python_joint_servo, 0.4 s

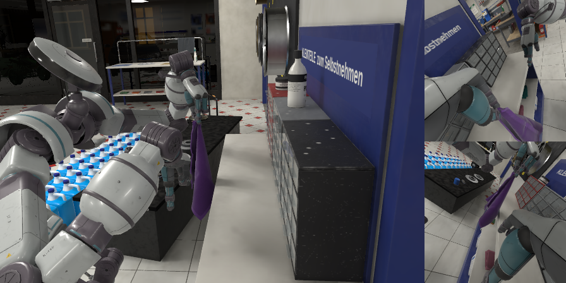R joints 82 57 -27 129 100 -83 -18, 547 -173 950, 2 7 -100, 19 98 7, 85, tips 21 -14 152, 22 130 153, 8 55 93. L joints 97 53 -21 130 91 -97 18, 565 191 1090, 5 -4 -100, -67 74 -6, 0, tips 19 -46 154, 25 -67 156, 8 -56 78. Torso joints 291. Camera 765 -1116 1422, -11 95 -31, 99 10 -5
right.servo_j([1.425, 1.003, -0.469, 2.257, 1.747, -1.445, -0.314])
right.gripper.move(0.085)
right.move_thumb(0.021, -0.014, 0.152)
right.move_index(0.022, 0.130, 0.153)
right.move_middle(0.008, 0.055, 0.093)
left.servo_j([1.698, 0.922, -0.373, 2.271, 1.581, -1.696, 0.321])
left.gripper.move(0.000)
left.move_thumb(0.019, -0.046, 0.154)
left.move_index(0.025, -0.067, 0.156)
left.move_middle(0.008, -0.056, 0.078)
torso.move(0.291)

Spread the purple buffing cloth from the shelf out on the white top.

right.servo_j([1.400, 0.992, -0.473, 2.241, 1.742, -1.453, -0.320])
right.move_thumb(0.021, -0.013, 0.153)
right.move_middle(0.008, 0.054, 0.094)
left.servo_j([1.677, 0.926, -0.393, 2.256, 1.577, -1.681, 0.311])
left.move_thumb(0.024, -0.071, 0.145)
left.move_index(0.029, -0.041, 0.145)
torso.move(0.330)
